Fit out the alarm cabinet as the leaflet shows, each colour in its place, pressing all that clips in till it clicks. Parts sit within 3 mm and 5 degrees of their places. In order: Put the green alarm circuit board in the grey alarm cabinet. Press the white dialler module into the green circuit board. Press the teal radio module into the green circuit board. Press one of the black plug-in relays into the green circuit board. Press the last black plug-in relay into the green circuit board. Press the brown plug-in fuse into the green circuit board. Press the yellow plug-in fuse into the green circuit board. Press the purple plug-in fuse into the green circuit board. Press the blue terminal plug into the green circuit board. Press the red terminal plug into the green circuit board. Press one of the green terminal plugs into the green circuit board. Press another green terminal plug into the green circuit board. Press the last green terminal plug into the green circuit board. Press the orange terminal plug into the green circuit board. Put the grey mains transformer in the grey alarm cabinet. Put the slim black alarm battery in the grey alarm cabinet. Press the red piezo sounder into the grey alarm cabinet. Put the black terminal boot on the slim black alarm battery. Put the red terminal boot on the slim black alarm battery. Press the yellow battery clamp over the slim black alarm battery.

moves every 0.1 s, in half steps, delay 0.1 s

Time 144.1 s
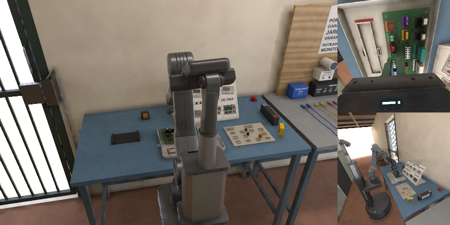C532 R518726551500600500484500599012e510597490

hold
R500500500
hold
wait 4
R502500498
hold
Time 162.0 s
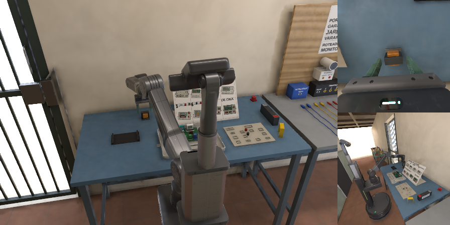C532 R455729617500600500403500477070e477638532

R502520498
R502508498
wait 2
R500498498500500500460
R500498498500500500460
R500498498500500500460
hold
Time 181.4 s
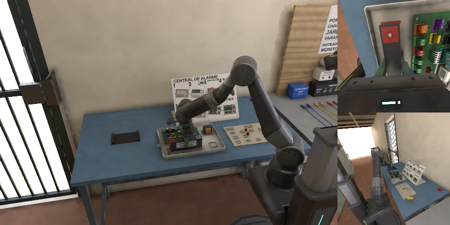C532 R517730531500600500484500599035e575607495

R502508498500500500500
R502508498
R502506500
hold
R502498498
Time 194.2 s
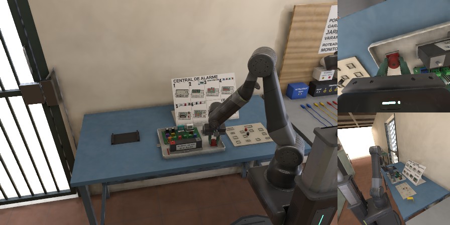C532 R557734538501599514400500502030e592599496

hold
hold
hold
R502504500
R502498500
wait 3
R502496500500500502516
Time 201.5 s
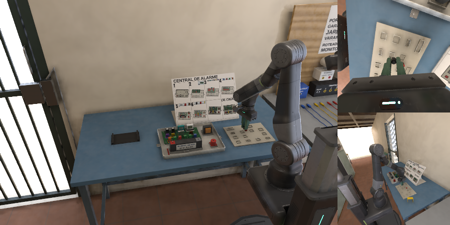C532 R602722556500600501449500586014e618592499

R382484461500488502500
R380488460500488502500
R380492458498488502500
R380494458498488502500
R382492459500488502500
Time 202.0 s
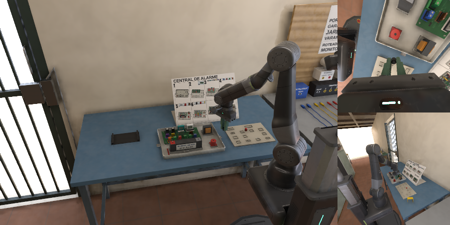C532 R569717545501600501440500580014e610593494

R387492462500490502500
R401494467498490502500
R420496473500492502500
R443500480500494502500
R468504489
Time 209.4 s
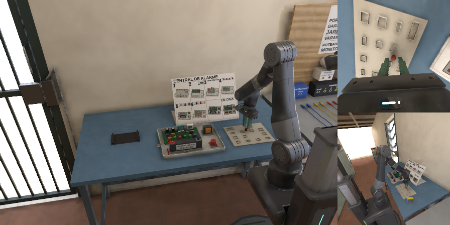C532 R612731570500600500452500588026e616598516

R500522498
R500514498
hold
hold
hold
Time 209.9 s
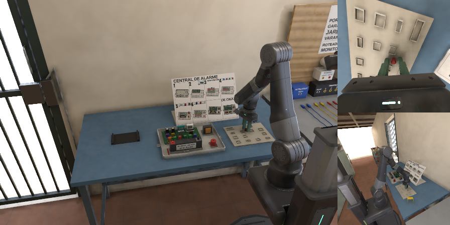C532 R612736570500600500452500588026e615600520

R500500498500500500474
hold
hold
hold
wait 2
R502494498
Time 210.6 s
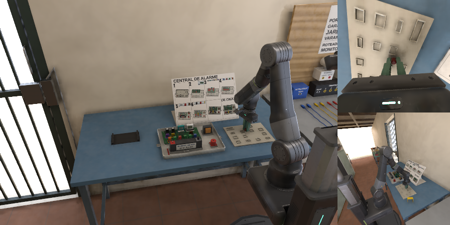C532 R612736570500600500452500588014e615600520

R502488498
R496468497
R489440494
R468424485500496500500
R436422474500490500500
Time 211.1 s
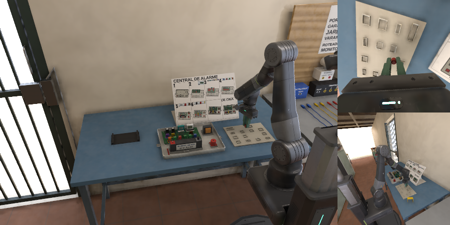C532 R610727569500600501452500588014e617597514

R409438465500488500500
R392462459498486502500
R384482457498484502500
R383494455500484502500
R381500454500484502500
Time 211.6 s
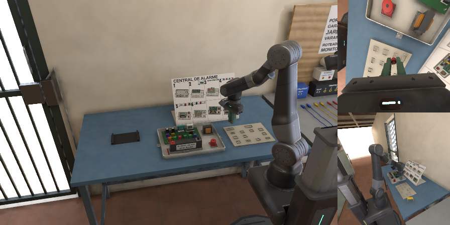C532 R582715559501600500441500581014e614593499

R381502454500484502500
R381500454500484502500
R383500455498484502500
R383500455498484502500
R381502454500484502500
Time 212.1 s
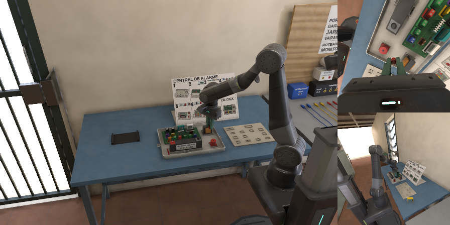C532 R549714547500600500429500571014e601596497

R381502454500484502500
R383500455500484502500
R386500458500484502500
R392500459500484500500
R403502463500486500500
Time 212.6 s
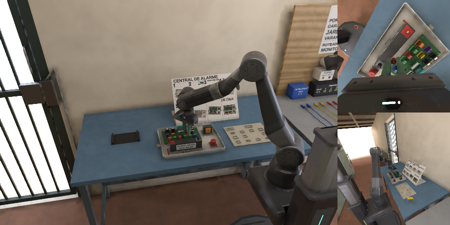C532 R517714534500600501419500559014e584602494

R421502469500490502500
R445502478500492502500
R470504488
R487506495
R496508499
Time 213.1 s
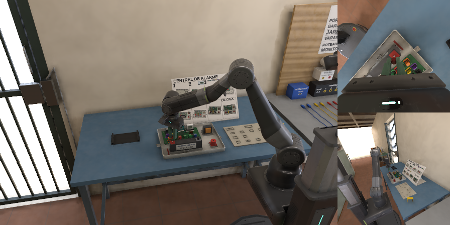C532 R500715528500600501415500552014e572609492

R500506500
hold
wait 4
R504498499
hold
hold
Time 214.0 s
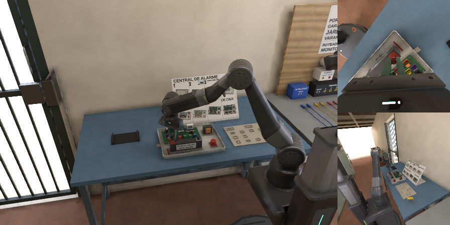C532 R500716528500600500415500553014e571610493

R502500500
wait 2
R502506500
R500512498498498502500
R500516498
R502516500
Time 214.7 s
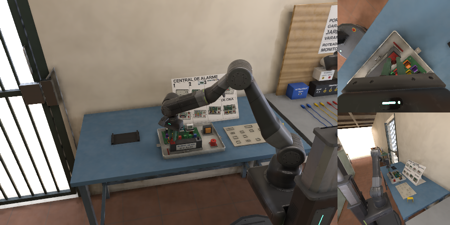C532 R500719528500600499414500552014e570610493

R502514500
R502512498
R502512498
R502510500
hold
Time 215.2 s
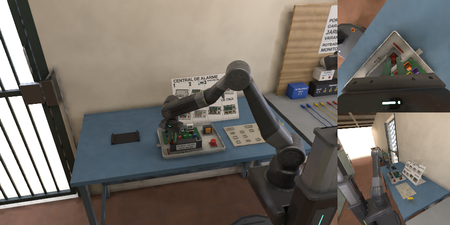C532 R500722528499600500414500552014e569611493

hold
hold
R502504500
R502500500
R502498500
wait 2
R502498500500500500540
R502498500500500500540
R502498500500500500540
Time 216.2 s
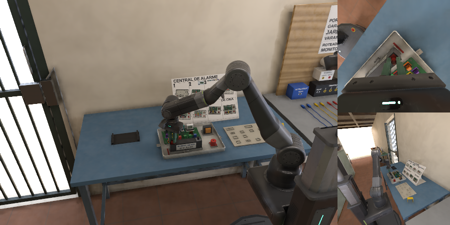C532 R500722528500600499414500552014e569612493

R502498500500500500540
R502498498500500500540
R502498498500500500524
hold
hold
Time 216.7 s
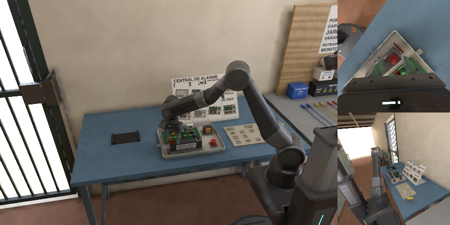C532 R500722528500600499414500552056e569611493

hold
hold
R502496500
R502490500
R504480499
R510470500500496500500
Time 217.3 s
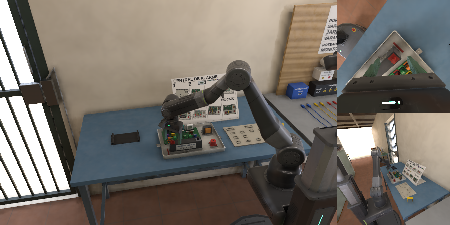C532 R500720528500600499414500552078e569611493

R532468505500490500500
R563476513500480500500
R592484519500470500500
R612490522500464500500
R622496524500462500500
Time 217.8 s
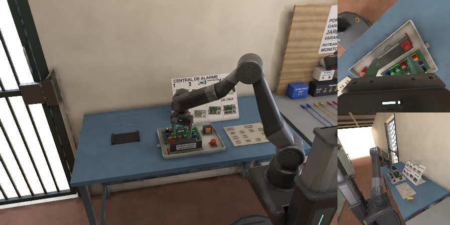C532 R516714531500600499406500535078e580604493

R622498524500460500500
R622498524500460500500
R624498524500460500500
R624500524500460498500
R624500524502460498500
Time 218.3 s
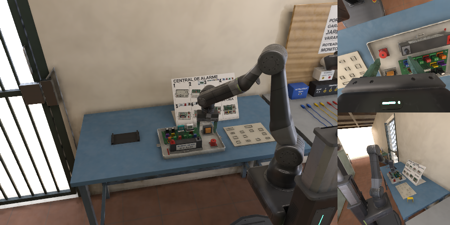C532 R550714538499600499400499497078e601595493

R623498526502458498500
R623498526500458498500
R624500524500460498500
R624500524500460500500
R623498526500460498500
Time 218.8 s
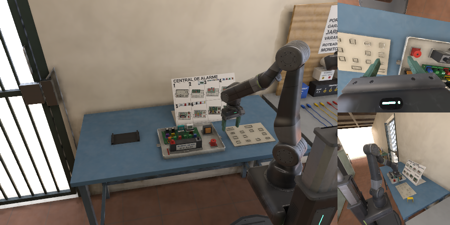C532 R584714545499600499409499458078e618591489

R623498526500460498500
R623500526500460498500
R623500526500460498500
R623498528502460498500
R623498528502460498500
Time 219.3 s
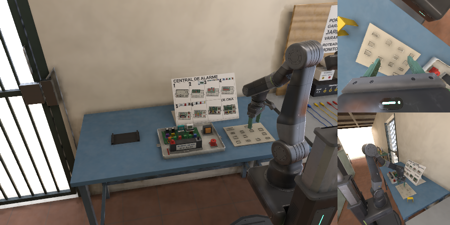C532 R618714552498600499432498427078e627590488

R621500526501460496500
R619502525501462496500
R612504523500464498500
R601506523500468498500
R580512519501474496500
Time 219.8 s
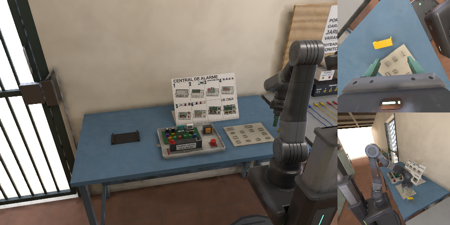C532 R650715558498600499463499407078e632590494

R550520513501484496500
R527522506500492498500
R511516504
R502508502
hold
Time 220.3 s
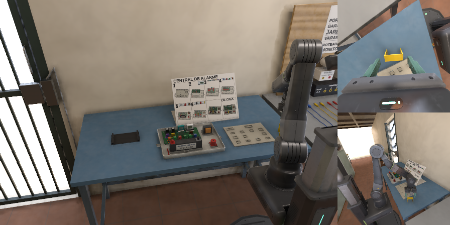C532 R660719560499600500474500404078e636592503

hold
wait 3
R496500497
hold
hold
hold
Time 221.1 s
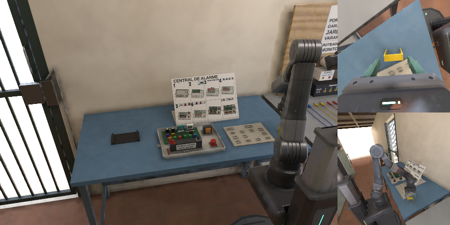C532 R660720560500600500474500404078e636592503

R500512500
R500526500
R500536498
R500540498
R500532500
R500520500
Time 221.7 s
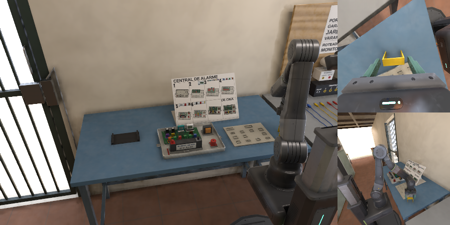C532 R660727560500600500474500404078e637594510

R500510498
hold
hold
hold
R498498498500498498460
R498498500500498500460
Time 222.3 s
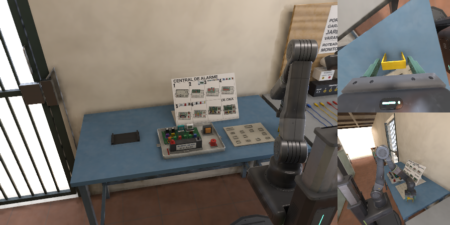C532 R660730560500600500473500404078e638595513

R498500500502500500460
R500500500500502500460
R500500498500500500490
R500500498500500500490
R498496498500500500490
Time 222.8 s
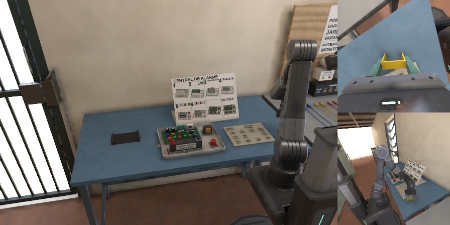C532 R660730560500600500474500403059e637595513

R498490500
R498468500
R494440499
R479418494500498500500
R455406489500496500500
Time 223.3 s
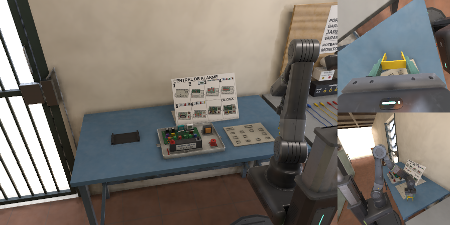C532 R660723560500600500474500403059e636593506

R428414485500494500500
R402436479500492500500
R386462476500490502500
R381484475500490502500
R379498474500490502500
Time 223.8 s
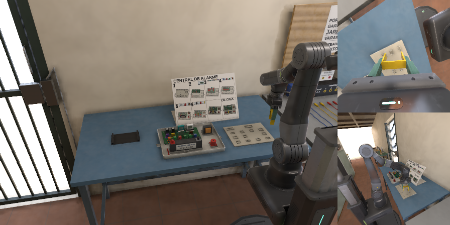C532 R638703556501600501480501402059e632589482

R377500474500488502500
R377502474498488502500
R376502476498490502500
R376502476500490502500
R377502474500490502500
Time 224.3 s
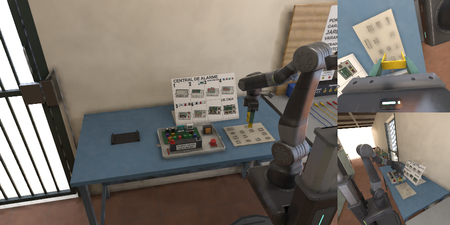C532 R604703549501600500490500400059e631589480

R377502474499490504500
R376502476499488504500
R376500476500488502500
R375500474500490502500
R377502474500490502500
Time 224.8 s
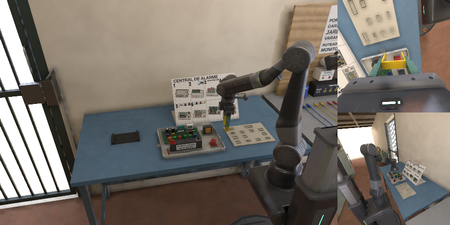C532 R570702542501600501501501400059e620590486

R376502476498490502500
R378504476498490502500
R381508475500490502500
R388514477500490502500
R396524478500490502500
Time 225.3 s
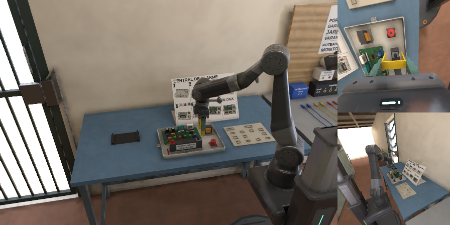C532 R536703535501600500511500401059e600595490

R418542483500492502500
R451562490
R478570497500498502500
R494566499
R500550500
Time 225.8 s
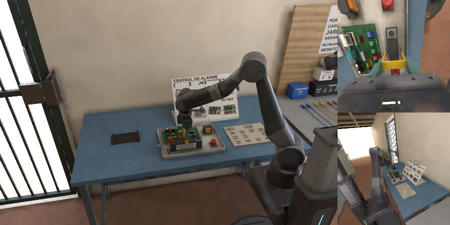C532 R517716531500600500516500401059e582603493

R502528500
R502510500
R502502498
hold
hold
